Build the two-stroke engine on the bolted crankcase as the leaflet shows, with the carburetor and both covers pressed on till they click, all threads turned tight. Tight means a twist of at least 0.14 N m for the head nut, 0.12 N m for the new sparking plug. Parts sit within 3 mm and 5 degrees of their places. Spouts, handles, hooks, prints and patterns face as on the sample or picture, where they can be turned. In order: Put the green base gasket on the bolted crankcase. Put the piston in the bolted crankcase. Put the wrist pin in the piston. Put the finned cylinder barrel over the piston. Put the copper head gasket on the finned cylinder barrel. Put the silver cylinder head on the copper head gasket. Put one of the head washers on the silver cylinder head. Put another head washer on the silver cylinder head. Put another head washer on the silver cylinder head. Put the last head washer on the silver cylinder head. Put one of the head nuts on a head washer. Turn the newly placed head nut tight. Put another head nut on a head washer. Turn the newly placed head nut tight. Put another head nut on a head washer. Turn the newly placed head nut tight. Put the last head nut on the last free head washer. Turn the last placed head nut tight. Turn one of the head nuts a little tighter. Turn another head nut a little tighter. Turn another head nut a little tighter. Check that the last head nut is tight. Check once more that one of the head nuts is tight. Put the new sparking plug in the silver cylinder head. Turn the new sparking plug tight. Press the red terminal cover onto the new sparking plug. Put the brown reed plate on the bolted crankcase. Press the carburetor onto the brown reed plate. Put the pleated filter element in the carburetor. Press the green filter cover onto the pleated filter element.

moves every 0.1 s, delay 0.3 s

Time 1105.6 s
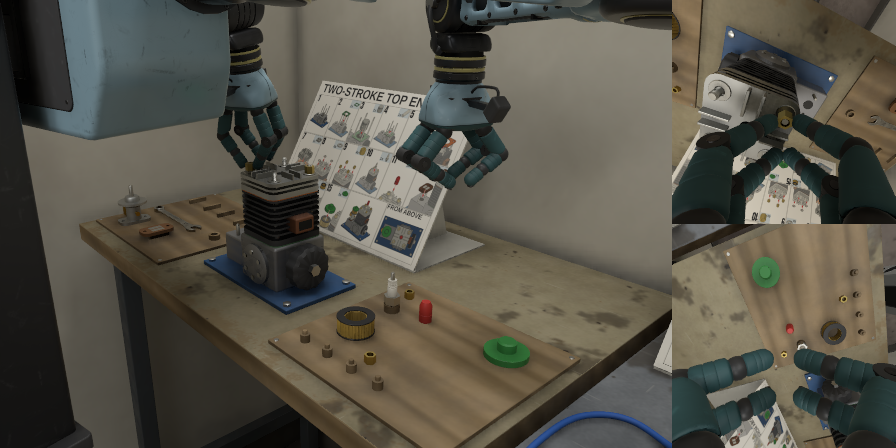C520 R536554431500600501408500462014t519485609i519515609m481515609r481485609e556491357 L470553476509599515410501544012t519515630i519487631m481492631r481507631e405472508

L489499497501433500500e511502498
L490499496502430500500e511502498
L491499494502429501500e510502498
L492500493502429502500e508504499
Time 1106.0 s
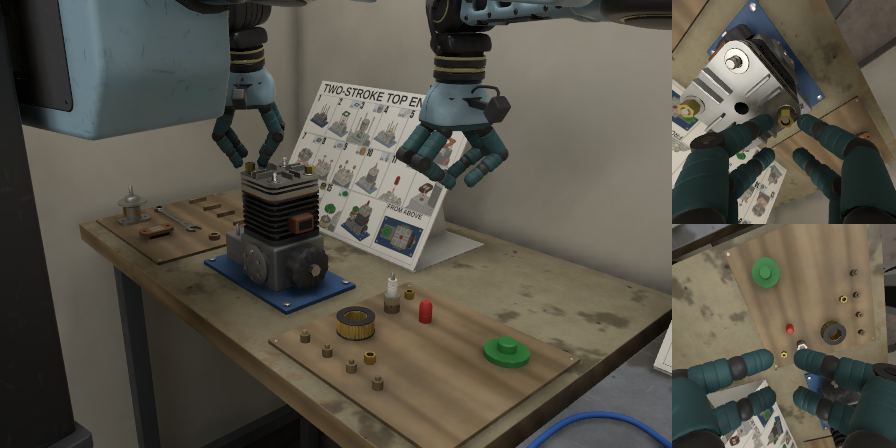C520 R536553431500600501408500462014t519485609i519515609m481515609r481485609e556491357 L467553476499598517401501489020t519519631i519483631m481483631r481517631e408473507

L493500492501429502500e504506500
L495500491501429503500e501505501
L498499490500429503500e499506501
L500499490500429503500e495505502
